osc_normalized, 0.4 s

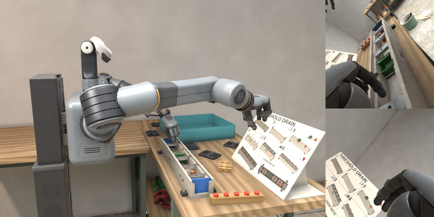R 589 -343 329, 45 22 -87, 79 37 50, 31, tips 17 23 124, 26 71 124, 6 70 124, -13 40 66. L 465 230 85, 21 -7 -98, -19 97 -11, 17, tips 16 -23 123, 26 -70 125, 6 -43 74, -13 -40 66. Base. Camera 56 -1111 565, 25 94 -21, 97 -25 0

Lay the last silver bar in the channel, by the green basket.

[0.000, 0.000, 0.000, 0.000, 0.000, 0.000, 0.35, 0.000, 0.000, 0.000, 0.000, 0.000, 0.000, 0.000, 0.000, 0.000, 0.000, 0.000, 0.000, 0.204, -0.047, 0.175, -0.111, 0.205, 0.608, 0.63, 0.000, 0.000, 0.000, 0.000, 0.000, 0.000, 0.000, 0.004, 0.008, 0.000, 0.000, 0.000, 0.000, 0.000, 0.000]
